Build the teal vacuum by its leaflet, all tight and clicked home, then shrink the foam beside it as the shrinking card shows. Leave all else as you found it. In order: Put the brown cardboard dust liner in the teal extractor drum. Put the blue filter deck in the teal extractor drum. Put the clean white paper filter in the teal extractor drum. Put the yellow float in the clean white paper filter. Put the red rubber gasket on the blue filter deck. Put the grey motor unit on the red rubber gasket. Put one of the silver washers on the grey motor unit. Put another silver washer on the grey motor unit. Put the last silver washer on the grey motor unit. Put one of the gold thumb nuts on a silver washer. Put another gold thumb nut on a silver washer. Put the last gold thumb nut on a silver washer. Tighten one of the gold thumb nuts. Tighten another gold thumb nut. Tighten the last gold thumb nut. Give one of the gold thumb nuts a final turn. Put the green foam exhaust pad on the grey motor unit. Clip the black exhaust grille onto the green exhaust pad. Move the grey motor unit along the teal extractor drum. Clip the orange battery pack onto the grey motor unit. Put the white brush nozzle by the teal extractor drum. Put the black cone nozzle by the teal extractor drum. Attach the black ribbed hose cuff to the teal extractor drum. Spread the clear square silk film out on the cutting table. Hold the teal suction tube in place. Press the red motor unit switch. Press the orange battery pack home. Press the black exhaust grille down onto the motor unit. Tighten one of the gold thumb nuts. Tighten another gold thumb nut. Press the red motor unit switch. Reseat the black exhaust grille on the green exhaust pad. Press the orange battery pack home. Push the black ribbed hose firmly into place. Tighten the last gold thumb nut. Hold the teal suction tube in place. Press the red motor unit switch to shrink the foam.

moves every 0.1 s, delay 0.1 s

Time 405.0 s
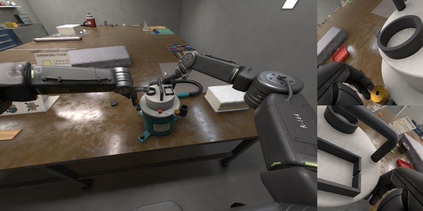C543 R514589378500600500407500537028t513519604i520559605m505560605r492534555l482533550e580544311 L470588351500600500514500401030t512481604i519436606m506440605r492466555l482467550e411528288 E492543

R514499506 L521499505i500507499m500501500
R513499512 L514499509i500504499m500505499
R511499518500501500500m499496499 L504499513i500500499m500506499e509502505
R510500521m499492498 L495500514i500499500
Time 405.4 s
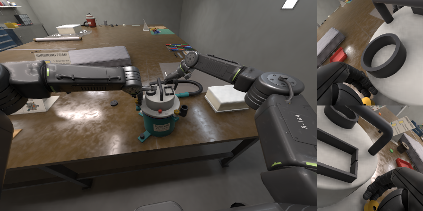C543 R517588380500600500407500537031t513519604i520559605m506566606r492534555l482533550e580545311 L476588353500600500514500401028t512481604i520442605m505439606r492466555l482467550e416528291 E492543

R504500520m499490498 L487500509m500501500
R498500516i498493500m499494499 L483500502i500499501m500499500
R490500508m500499500 L479499497
R485499500m500502501 L477499495t497498500
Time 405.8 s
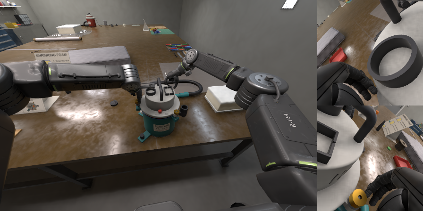C543 R518589387500600499407500537027t513519604i520561605m505557605r492534555l482533550e573547313 L473589357500600500514500401029t515482605i520441605m505441605r492466555l482467550e415528290 E492543

R484499491i500500499 L478500491t494497500
R485499485i500501499 L484500488t493493499
R489499480i500501500m500501500 L495500485t496494499
R492499478 L506499485t500499500e500495498
